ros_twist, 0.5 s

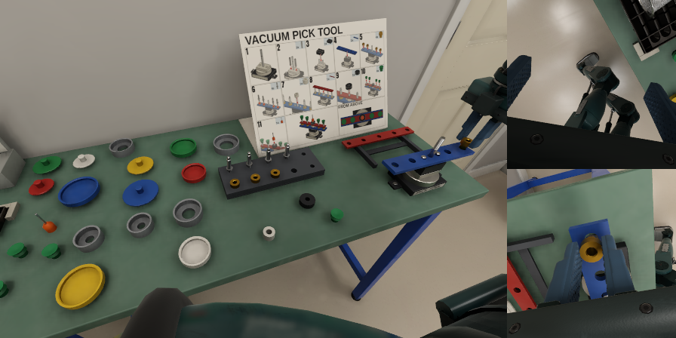R 379 -631 103, 0 0 -100, -100 -1 0, 21. L 252 479 217, 1 1 -100, 70 -71 0, 110. Base. Head -18 45. Camera 106 -25 453, 67 -22 -71, -31 -95 0

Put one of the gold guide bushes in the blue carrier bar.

right_twist: {linear: {x: 0.001, y: 0.001, z: -0.019}, angular: {x: 0.00, y: 0.00, z: 0.00}}
right_gripper: {position: 0.000}
left_twist: {linear: {x: 0.000, y: 0.000, z: 0.000}, angular: {x: 0.00, y: 0.00, z: 0.00}}
left_gripper: {position: 0.110}
cmd_vel: {linear: {x: 0.000, y: 0.000}, angular: {z: 0.000}}
head: {pan: 0.00, tilt: 0.00}
